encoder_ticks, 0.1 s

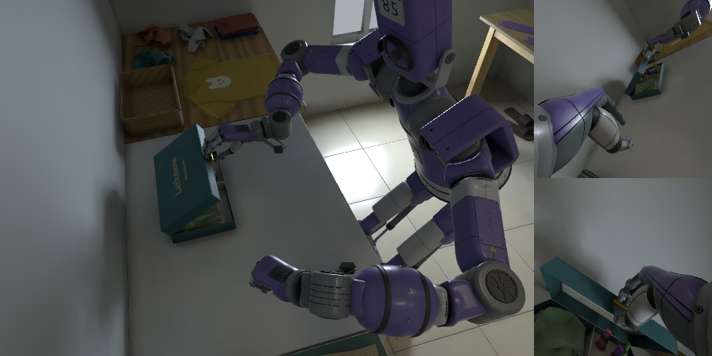R joints 94 59 -87 123 -23 -66 98, 598 -182 163, 76 0 -66, 66 0 76, 18, tips 15 30 125, 24 63 126, 6 64 125, -10 40 66. L joints 86 68 -45 90 111 -62 -44, 554 289 189, 15 -21 -97, -55 79 -26, 13, tips 15 -27 124, 15 -67 126, 6 -44 74, -10 -40 66. Torso joints 370. Base. Camera 640 713 971, -15 -68 -72, -96 27 -5
3116,2718,1054,3452,1789,1299,3168,18,15,30,125,24,63,126,6,64,125,-10,40,66,3031,2819,1540,3077,3316,1338,1552,13,15,-27,124,15,-67,126,6,-44,74,-10,-40,66,370,0,0,2048

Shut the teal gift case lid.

3091,2718,1048,3451,1745,1292,3186,18,15,30,125,24,64,125,6,64,125,-10,41,66,3032,2818,1540,3076,3315,1337,1552,14,15,-27,124,15,-67,126,6,-44,73,-10,-40,66,370,0,0,2048
